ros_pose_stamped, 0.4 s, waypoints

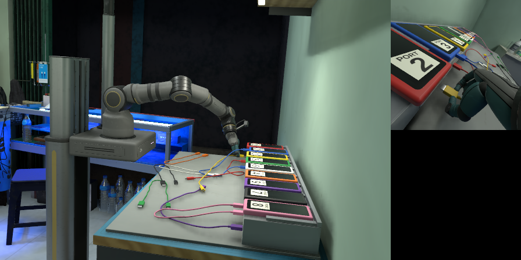R 566 136 878, 34 -1 -94, 0 -100 1, 6, tips 15 25 90, 15 50 91, 5 38 54. Base. Camera 621 -1408 1250, -16 97 -17, 98 17 6
pose: {position: {x: 0.5655, y: 0.1364, z: 0.8778}, orientation: {x: 0.985, y: -0.001, z: 0.173, w: 0.006}}
gripper: {position: 0.0059}
thumb: {thumb_x: 0.0146, thumb_y: 0.0254, thumb_z: 0.0902}
index: {index_x: 0.0154, index_y: 0.0501, index_z: 0.0914}
middle: {middle_x: 0.0052, middle_y: 0.0377, middle_z: 0.0537}
base: {forward: 0.0000, left: 0.0000, turn_left: 0.000}

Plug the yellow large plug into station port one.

pose: {position: {x: 0.5775, y: 0.1368, z: 0.8781}, orientation: {x: 0.985, y: 0.003, z: 0.171, w: 0.006}}
gripper: {position: 0.0019}
thumb: {thumb_x: 0.0147, thumb_y: 0.0274, thumb_z: 0.0893}
index: {index_x: 0.0161, index_y: 0.0461, index_z: 0.0895}
middle: {middle_x: 0.0052, middle_y: 0.0377, middle_z: 0.0532}
